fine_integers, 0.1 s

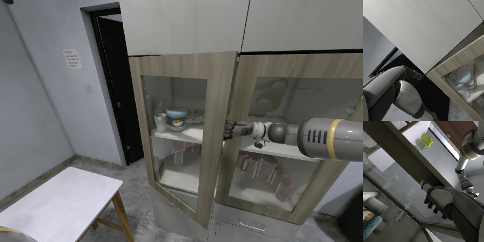R 619 -11 1257, 62 79 3, -79 62 0, 0, tips 54 81 67, 19 68 88, 4 70 93, -11 65 88, -26 57 76. L 356 377 1609, 43 4 -90, -90 -4 -43, 81, tips 13 10 103, 18 -89 104, 3 -89 105, -11 -90 102, -24 -88 86. Camera 134 25 1483, 88 25 -41, 27 -96 0
61858,-1104,125701,-6923,14271,7124,0,5436,8053,6691,1930,6760,8773,365,6962,9347,-1133,6527,8846,-2643,5745,7618,35648,37701,160900,-20045,19179,-4148,8060,1260,1030,10331,1775,-8899,10427,336,-8949,10526,-1057,-9013,10209,-2363,-8786,8575

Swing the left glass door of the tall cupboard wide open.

58926,399,125811,-7126,14116,7307,0,5358,8106,6662,1929,6706,8781,353,6979,9280,-1136,6538,8851,-2647,5747,7613,35628,37708,160893,-20044,19182,-4153,8060,1259,1030,10331,1775,-8900,10427,336,-8949,10526,-1057,-9013,10209,-2363,-8786,8575
